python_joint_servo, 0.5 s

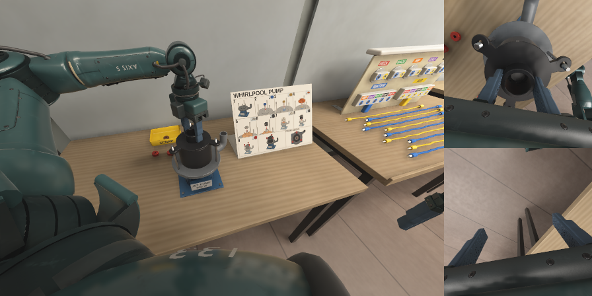R joints -27 133 25 119 -60 65 -138, 383 -279 205, 0 0 -100, 0 100 0, 110. L joints 123 66 -111 114 -75 93 31, 396 305 230, 0 0 -100, -25 -97 0, 50. Torso joints 331. Base. Head 29 41. Camera 103 40 507, 66 36 -66, 48 -88 0
right.servo_j([-0.479, 2.314, 0.436, 2.081, -1.047, 1.140, -2.407])
right.gripper.move(0.110)
left.servo_j([2.143, 1.157, -1.945, 1.989, -1.306, 1.624, 0.548])
left.gripper.move(0.050)
torso.move(0.331)
base.move(0.000, 0.000, 0.000)
head.move(0.498, 0.720)

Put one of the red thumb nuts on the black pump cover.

right.servo_j([-0.479, 2.313, 0.436, 2.081, -1.047, 1.141, -2.408])
left.servo_j([2.159, 1.150, -1.927, 1.979, -1.285, 1.651, 0.548])
left.gripper.move(0.064)
